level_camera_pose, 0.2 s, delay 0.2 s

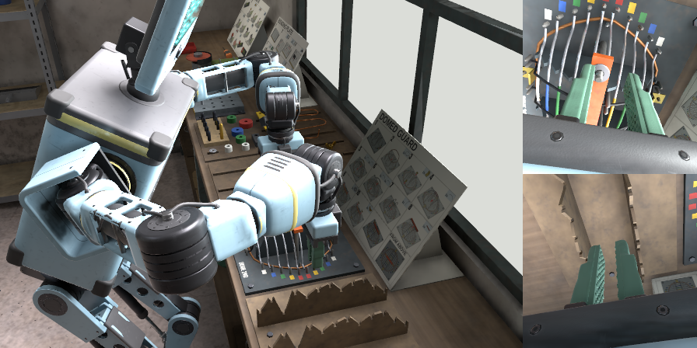R 80 672 780, 0 100 0, -23 0 97, 13. L 25 728 1173, -1 100 1, 97 1 23, 30. Base. Camera 868, -2 52 85, 100 4 0
R520668445500600500477500597013 L506682543499600501597501523030 B500500500

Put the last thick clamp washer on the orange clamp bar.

L520680560499600500597501523033
